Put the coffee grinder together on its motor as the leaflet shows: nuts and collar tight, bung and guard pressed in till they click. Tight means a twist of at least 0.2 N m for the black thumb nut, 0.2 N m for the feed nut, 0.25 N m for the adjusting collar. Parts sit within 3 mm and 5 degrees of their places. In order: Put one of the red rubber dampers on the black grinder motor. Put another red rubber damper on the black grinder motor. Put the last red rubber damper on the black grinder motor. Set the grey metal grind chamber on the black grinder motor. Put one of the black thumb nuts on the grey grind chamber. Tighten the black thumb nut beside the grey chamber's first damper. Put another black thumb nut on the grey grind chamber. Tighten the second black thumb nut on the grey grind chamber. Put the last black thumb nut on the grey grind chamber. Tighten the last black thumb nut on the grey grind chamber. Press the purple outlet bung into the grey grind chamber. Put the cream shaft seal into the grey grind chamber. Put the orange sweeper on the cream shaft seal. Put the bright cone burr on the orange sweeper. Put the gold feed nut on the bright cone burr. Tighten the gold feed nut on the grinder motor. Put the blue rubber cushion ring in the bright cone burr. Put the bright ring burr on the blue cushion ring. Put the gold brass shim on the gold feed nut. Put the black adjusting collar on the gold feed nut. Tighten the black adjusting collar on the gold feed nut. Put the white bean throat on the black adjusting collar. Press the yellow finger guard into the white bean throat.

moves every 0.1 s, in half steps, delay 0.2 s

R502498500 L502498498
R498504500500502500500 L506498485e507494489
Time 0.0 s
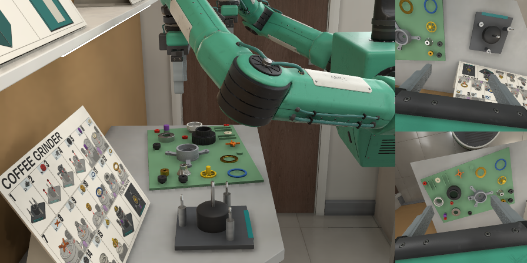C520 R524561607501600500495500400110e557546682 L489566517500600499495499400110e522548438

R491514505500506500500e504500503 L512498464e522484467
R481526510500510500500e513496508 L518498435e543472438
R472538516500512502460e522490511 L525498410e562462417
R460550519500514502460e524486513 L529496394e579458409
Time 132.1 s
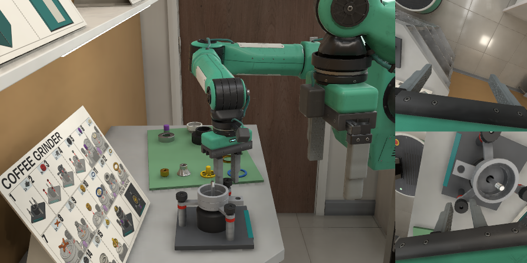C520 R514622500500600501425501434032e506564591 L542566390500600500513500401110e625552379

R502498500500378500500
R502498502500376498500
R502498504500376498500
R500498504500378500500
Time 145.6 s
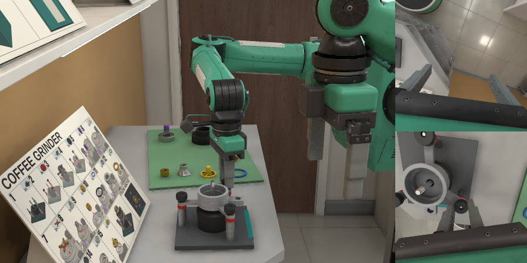C520 R513623499501600500494500600025e506561591 L542566390500600500513500401110e624552379

R504500502500624500500
R504500502500622500500e502484494
R504500502500616500500
R504500502500576500500
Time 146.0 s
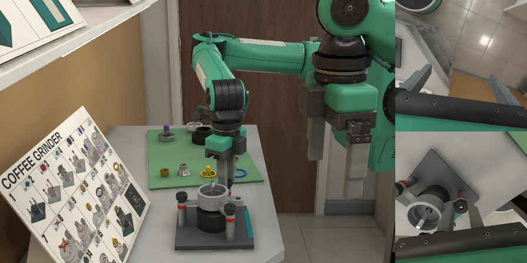C520 R513623499501600500574499568025e507558591 L542566390500600500513500401110e624552379

hold
hold
hold
R502498502500500500500
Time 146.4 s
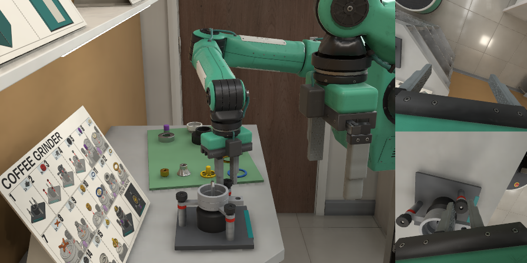C520 R513623500501600500592499539025e507556591 L542566390500600500513500401110e624552379

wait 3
R502498502500450500515
R504500500500400500508
R504500500500378500500
R502498502500376500500
R502498504500376500500
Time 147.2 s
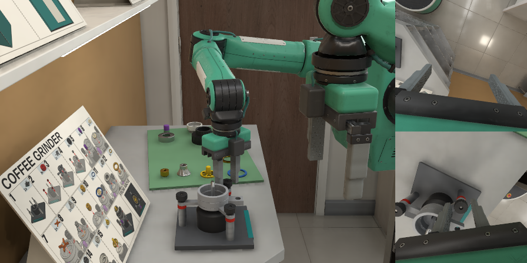C520 R514623499501600500566499575033e507559591 L542566390500600500513500401110e624552379

R502498502500376500500
R502498502500376502500
R500498502500376502500
R502498502500378500500
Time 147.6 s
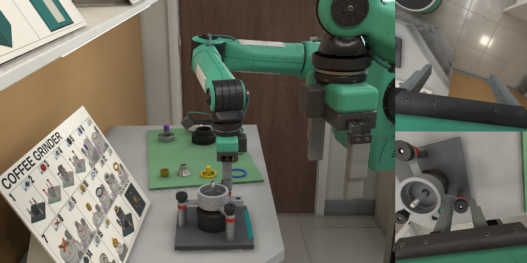C520 R514623499501600501482499598033e506561591 L542566390500600500513500401110e624552379

R502498502500376498500
R502500502500376500500
R502500502500378500500
R502498502500376500500
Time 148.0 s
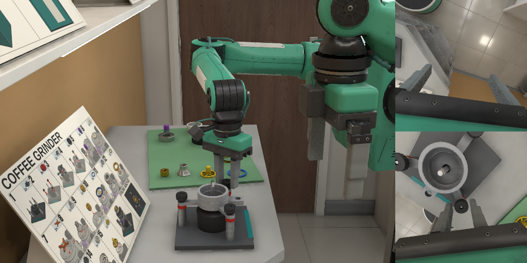C520 R514623499501600501413500549033e506563591 L542566390500600500513500401110e624552379

R502498502500376500500
R502498502500376500500
R502498502500376498500
R502498502500376498500
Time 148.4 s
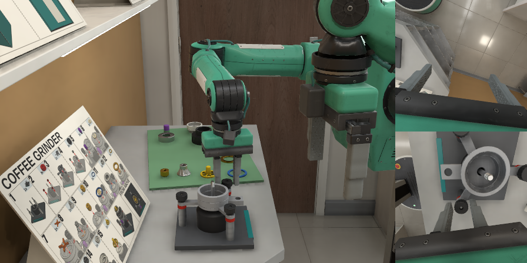C520 R514623499500600501407500463033e506565591 L542566390500600500513500401110e624552379

R502498502500378500500
R502498504500376500500
R502498504500374500500
R502498502500376500500
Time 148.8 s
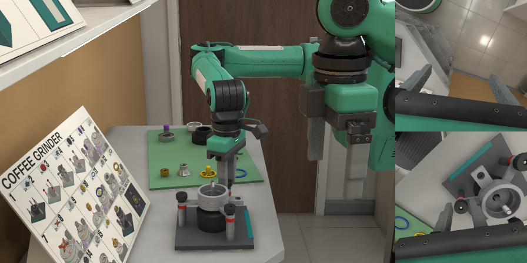C520 R514623499500600501470501404033e506567591 L542566390500600500513500401110e624552379

R502498502500376500500
R502498502500376500500
R502498502500394500467
R502498502500476500500
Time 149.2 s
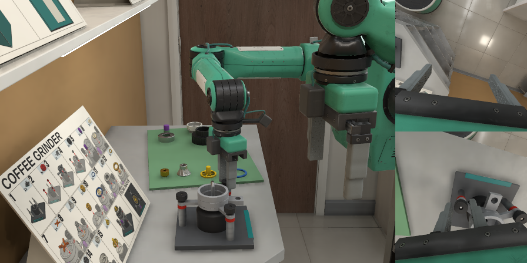C520 R514623499500600501556501417033e506568591 L542566390500600500513500401110e624552379

R502498502500564500500
R502500502500614500500
R502500502500624500500
R502500502500624500500
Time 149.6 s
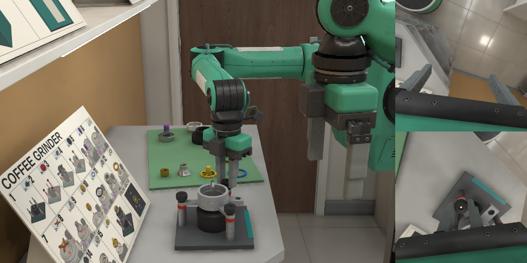C520 R514623499500600501556501417024e506568591 L542566390500600500513500401110e624552379

R502500502498624500500e500494500
R502500502498624500500
R502500502500624500500
R502500502500624502500
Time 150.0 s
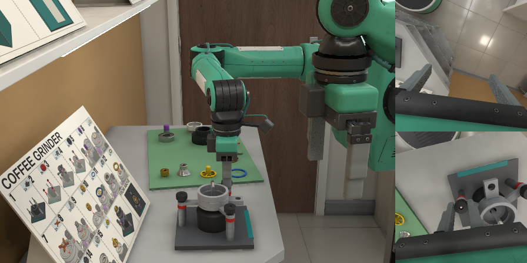C520 R514623499501600501470501405024e506566591 L542566390500600500513500401110e625552379

R502500502500624502500
R502500502500624502500
R502500502500622502500e502488496
R502500502500624502500
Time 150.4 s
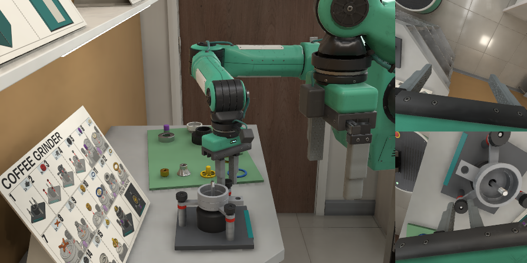C520 R514623499501600501407501463024e506566591 L542566390500600500513500401110e625552379

R502500502500624502500
R502500502500624502500
R502500502500624502500
R504500502500624502500
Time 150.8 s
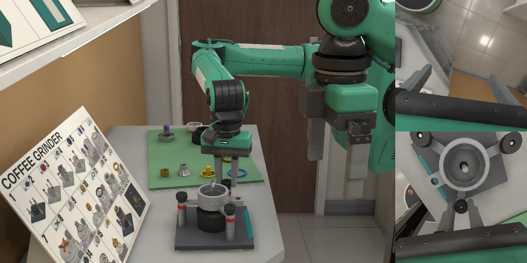C520 R513623499501600501413500549024e506563591 L542566390500600500513500401110e624552379

R504500502500624502500
R504500502500624502500
R504500502500624500500
R504500502500624500500
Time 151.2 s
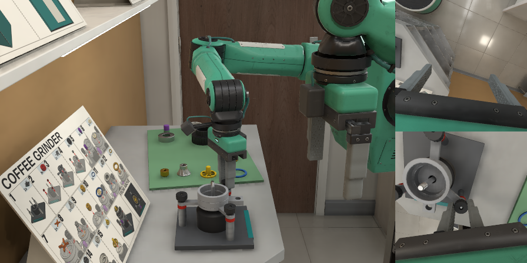C520 R513623499501600501483500599024e506561591 L542566390500600500513500401110e624552379

R504500502500624500500
R504500502500624500500
R502500502500618500500
R502498502500456500500
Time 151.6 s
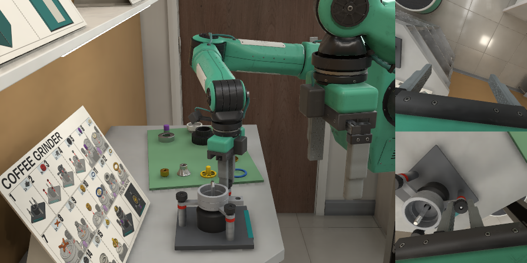C520 R513623499500600500565499576024e507559591 L542566390500600500513500401110e624552379

R500498504500410500500
hold
hold
hold
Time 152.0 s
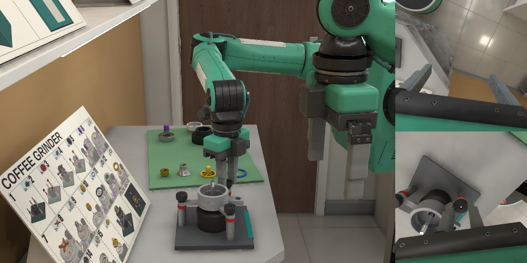C520 R514623499501600501560499580024e507560591 L542566390500600500513500401110e624552379

R500498502500522502500
R500498502498544502500
R502498502498538502500
hold
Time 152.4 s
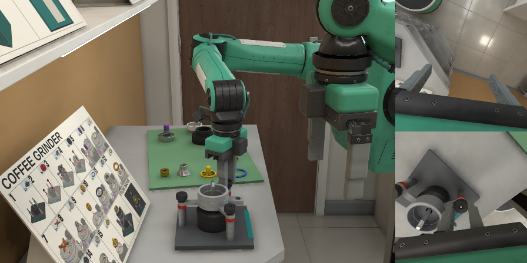C520 R514623499500600501566499575024e507559591 L542566390500600500513500401110e624552379

hold
hold
R502498502500502500514
R502498502500502500509
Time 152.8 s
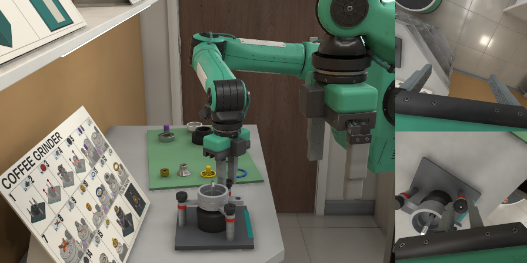C520 R513623499500600500574500567024e507559591 L542566390500600500513500401110e624552379

hold
hold
R502488504
R502468504
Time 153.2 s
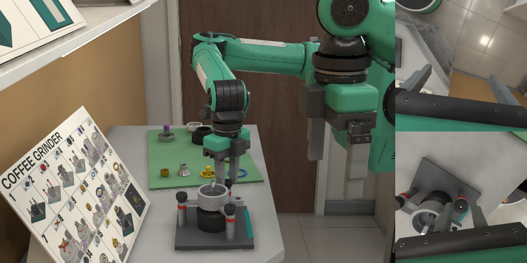C520 R513623499500600500574500567033e507559591 L542566390500600500513500401110e624552379

R495450522
R485444555500496500500
R474458591500494500500
R466480617500492500500
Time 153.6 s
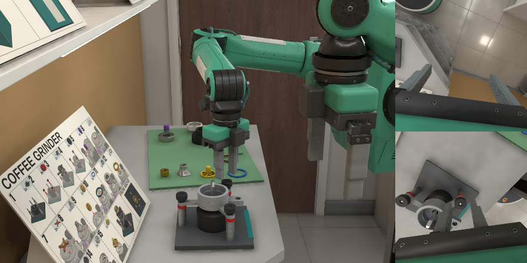C520 R512615504500600500574500568033e507555597 L542566390500600500513500401110e624552379

R464500624500490500500
R464508626500490500500
R464510624502490500503
R466510625502488500500
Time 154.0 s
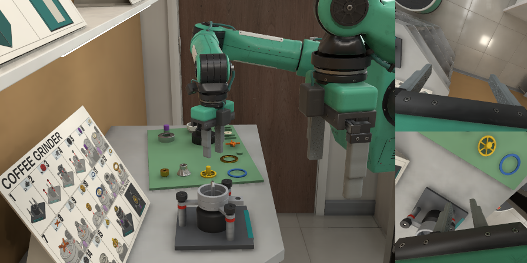C520 R505613529500600500569501572033e509555621 L542566390500600500513500401110e624552379

R466510625502488500500
R464510626500488500500e543514604
R462510628500488500500e549512600
R464510628502486500500e554512595
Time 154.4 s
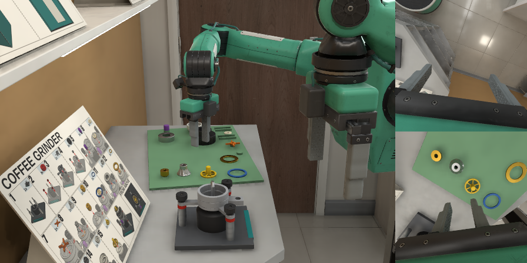C520 R497616554500600500563500578036e516559645 L542566390500600500513500401110e624552379

R464510626502486500500e556518589
R464510626500486500500e558518581
R464510626500488500500e559516573
R464510628502488500500e559516567
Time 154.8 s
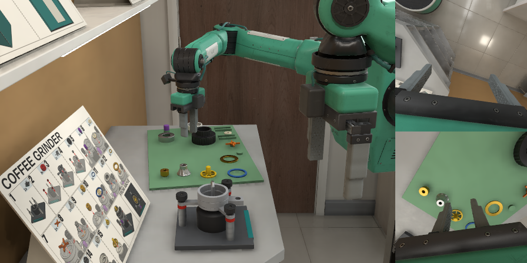C520 R489618580500600500555500584036e528562664 L542566390500600500513500401110e624552379

R464510626502486500500e555516557
R464510624502486500500e554514551
R464510624502488500500e552512545
R464508624502488502500e548510538
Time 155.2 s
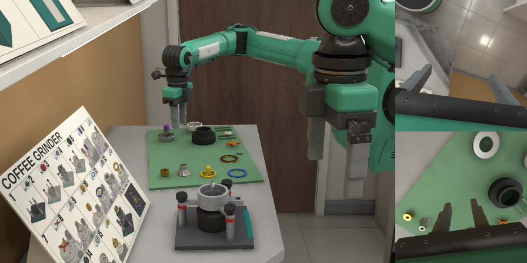C520 R481620606501600500546500589036e541565677 L542566390500600500513500401110e624553379

R464510624500488502500e543508532
R466512621500490500500
R469520611502490500500
R476528589502490500500
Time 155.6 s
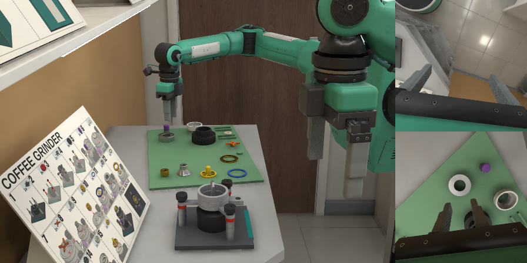C520 R474623632500600499539500592036e550567684 L542565390500600500513500401110e624552379

R483532559502492500500
R492532532500492500500
R497522512500494502500
hold
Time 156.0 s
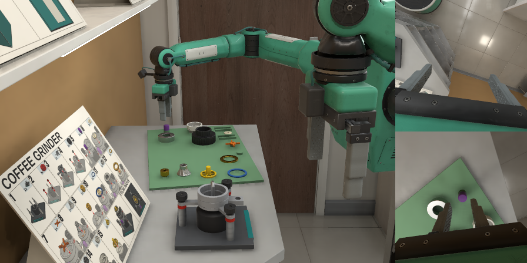C520 R469629645501600500533500595036e552569686 L542566390500600500513500401110e624552379

hold
hold
hold
hold
R502498498
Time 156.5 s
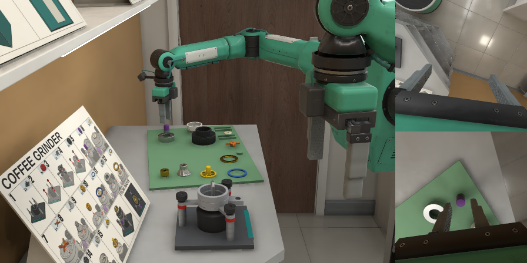C520 R469631646500600500532500595036e553570686 L542566390500600500513500401110e624552379

hold
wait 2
R504508498e496492498
R506518498
R506526498
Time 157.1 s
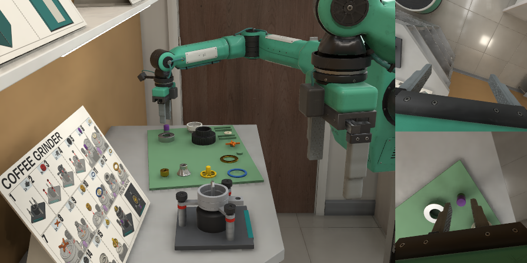C520 R469631645500600500532500595036e553569686 L542566390500600500513500401110e624552379

R504528500
R502520500
R500512500500500500500
R502506500
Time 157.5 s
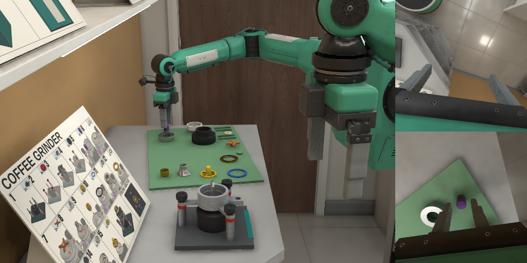C520 R470636645500600500532500595036e552570686 L542566390500600500513500401110e625552379

hold
hold
R502498502
hold
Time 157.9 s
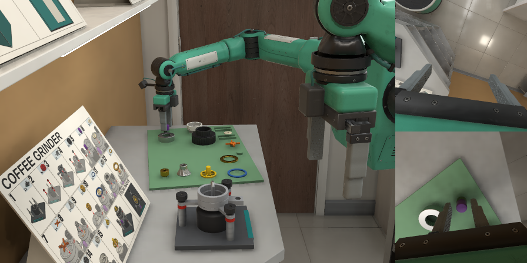C520 R470637645500600500532500595036e552570686 L542566390500600500513500401110e625552379

hold
R502498500500500500473
hold
hold
hold
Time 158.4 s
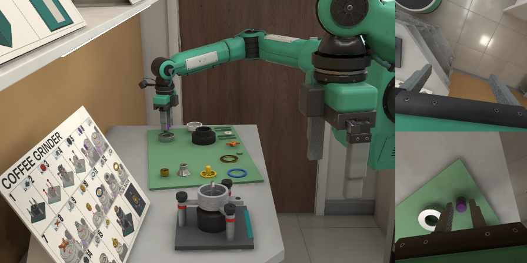C520 R470637645500600500532500595018e552570686 L542566390500600500513500401110e625552379

R502486500
R502466500500496500500
R507440486500494500500
R514418461500494500500
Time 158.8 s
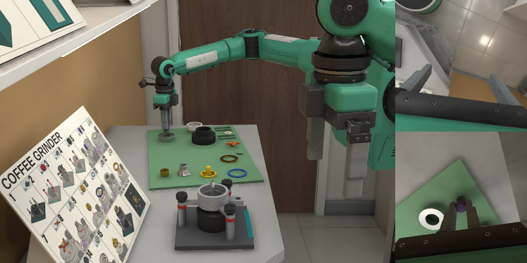C520 R470635645500600500531500595018e552570686 L542566390500600500513500401110e625552379

R523420427502492500500
R531442397500492500500
R538468380500492498500e463482474
R540482372500490498500e455484468
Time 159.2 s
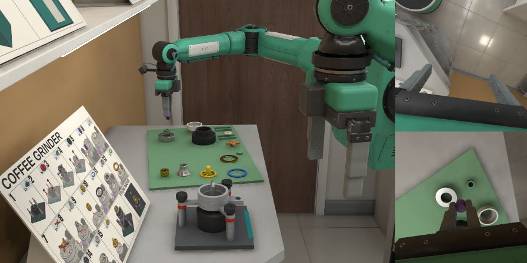C520 R474620632500600501526499597018e550566685 L542565390500600500513500401110e625552379

R540486374500490500500e448488459
R540488372498490500500e444490453
R542488372498490498500e440488447
R542488374498488498500e437486437
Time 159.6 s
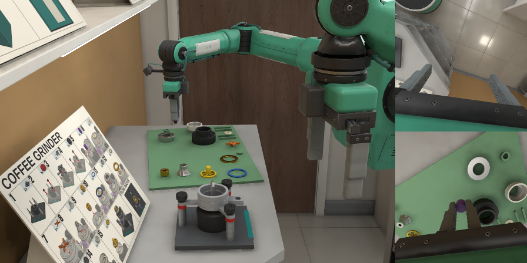C520 R482617605500600501519499598018e540563677 L542566390500600500513500401110e625552379

R540488374498488500500e437484431
R540488372498488500500
R540488372498488500500
R540488372500488500500
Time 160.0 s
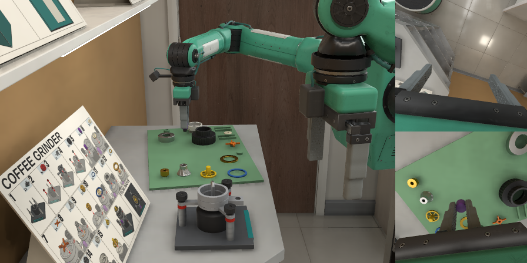C520 R490615578501600501511499599018e527560663 L542566390500600500513500401110e625552379

R542488372500488500500
R542486374498488500500e447486391
R542488374498488500500e455482392
R542488374498488500500
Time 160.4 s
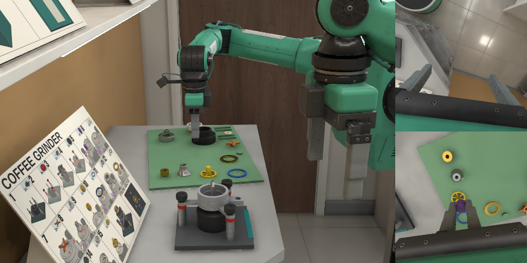C520 R498612551501600501502498600018e515557642 L542566390500600500513500401110e625552379

R540488376498490500500
R540486374498490500500
R540486374498490500500
R542486374498490500500
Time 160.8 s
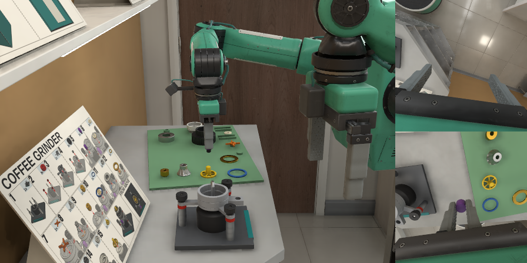C520 R506610525501600501494499600018e508554617 L542566390500600500513500401110e625552379

R542488374498490500500
R540490378500490502500
R537502390500490502500
R530520409498492500500
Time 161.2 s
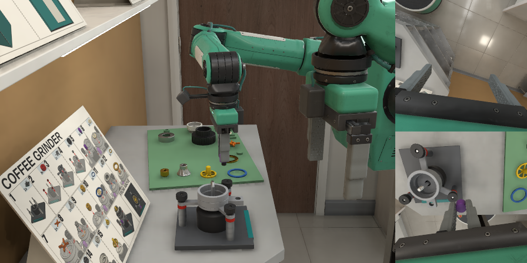C520 R514608498501600501487499599018e508553590 L542566390500600500513500401110e625552379

R521532441498494500500
R509534474498494500500
R504526494
R502512502498498500500
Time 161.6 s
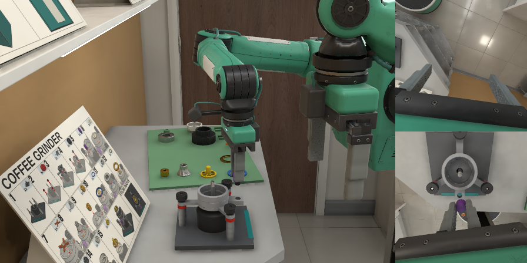C520 R519613484501600502482499598018e510556576 L542566390500600500513500401110e624552379

R502500502
hold
hold
hold
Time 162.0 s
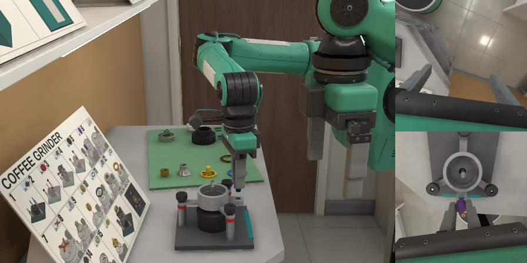C520 R519615484501600501481499598018e510557576 L542566390500600500513500401110e625552379

hold
R502498506
hold
hold
hold
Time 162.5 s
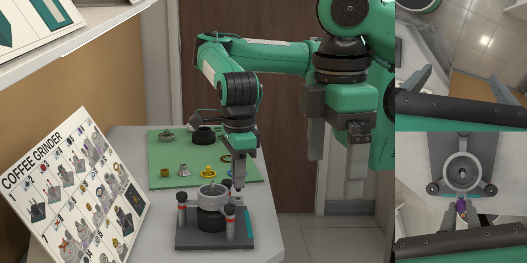C520 R519615484501600501481499598018e509557576 L542566390500600500513500401110e625552379

R500500502
R500504502
R502508504
R502508504
R502508502
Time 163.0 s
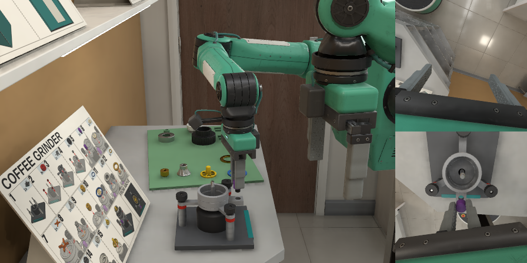C520 R518616484501600501481499598018e509558576 L542566390500600500513500401110e624552379

R502510502
R502510502
R502508502
R502508502
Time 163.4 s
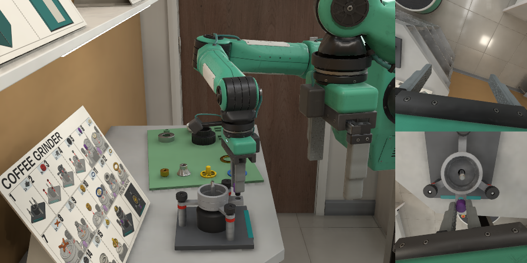C520 R518618484501600501481499598018e509559576 L542566390500600500513500401110e624552379

R504510502
R504510502
R502508504
R502510504
